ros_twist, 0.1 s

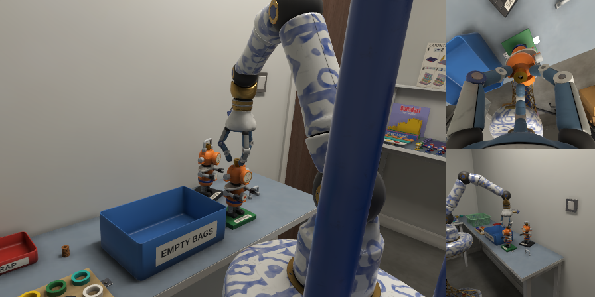R 521 -63 1002, 0 0 -100, -62 -79 0, 34, tips 0 -25 146, 22 13 146, -21 12 146. Base. Camera -282 422 1305, 85 -45 -28, -46 -89 6

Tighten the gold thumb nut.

twist: {linear: {x: 0.003, y: 0.002, z: -0.005}, angular: {x: -0.01, y: 0.00, z: 1.92}}
gripper: {position: 0.035}
thumb: {thumb_x: 0.000, thumb_y: 0.000, thumb_z: 0.000}
index: {index_x: 0.000, index_y: 0.000, index_z: 0.000}
middle: {middle_x: 0.000, middle_y: 0.000, middle_z: 0.000}
cmd_vel: {linear: {x: 0.000, y: 0.000}, angular: {z: 0.00}}
